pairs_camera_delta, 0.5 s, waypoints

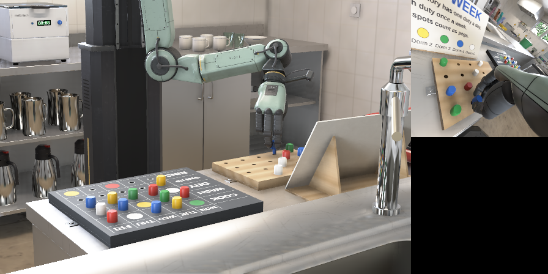R 194 12 1922, -1 97 24, -27 23 -93, 11, tips 19 40 148, 31 72 150, 7 70 149, -13 49 72. Camera 511, 1 -97 -24

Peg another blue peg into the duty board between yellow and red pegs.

position x=-47 y=-33 z=-56 rotation rx=+0.1 ry=-0.5 rz=-0.2 grip=-11 thumb thumb_x=+2 thumb_y=+21 thumb_z=-7 index index_x=-2 index_y=-12 index_z=-4 middle middle_x=+0 middle_y=-9 middle_z=-4 ring ring_x=+0 ring_y=+2 ring_z=-4
